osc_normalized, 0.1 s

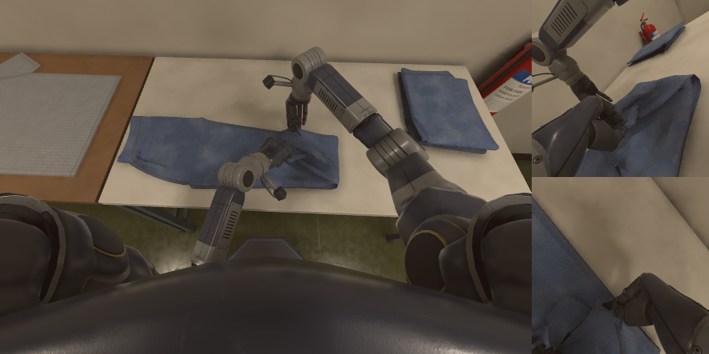R 547 -93 874, -51 -4 -86, 86 7 -51, 0, tips 13 41 125, 21 51 126, 1 51 125, -13 47 122, -28 49 109. L 416 -60 876, 29 -24 -93, -71 59 -38, 0, tips 16 -48 121, 20 -61 127, 3 -57 127, -13 -49 122, -28 -51 109. Base. Head 0 66. Camera 93 0 1459, 40 0 -91, 0 -100 0

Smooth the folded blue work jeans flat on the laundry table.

[0.000, 0.000, 0.000, 0.000, 0.000, 0.000, 0.99, 0.000, 0.000, 0.000, 0.000, 0.000, 0.000, 0.000, 0.000, 0.000, 0.000, 0.000, 0.000, 0.000, 0.000, 0.000, 0.001, 0.001, -0.003, 0.000, -0.007, -0.003, 1.00, 0.000, 0.000, 0.000, -0.003, 0.007, 0.002, 0.000, 0.000, 0.000, 0.000, 0.000, 0.000, 0.000, 0.000, 0.000, 0.000, 0.000, 0.000, 0.000, 0.000]
